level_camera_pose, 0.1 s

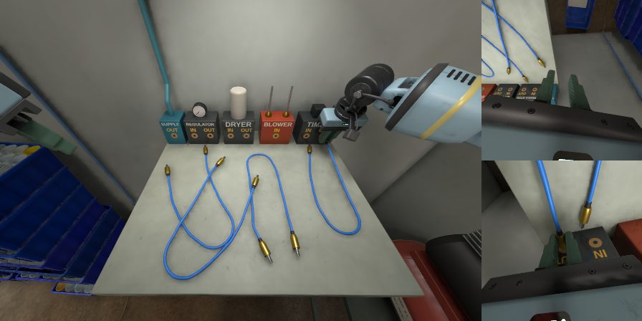R 288 337 434, 1 96 29, -100 1 0, 14. L -328 186 224, 9 95 29, -95 0 30, 25. Base. Head 0 45. Camera 383, 0 71 70, 100 0 0
R572584359501596529400501500014 L418547306509595529405500530025 B500500500 E500500

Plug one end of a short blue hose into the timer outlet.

R572584361501595530400501500000
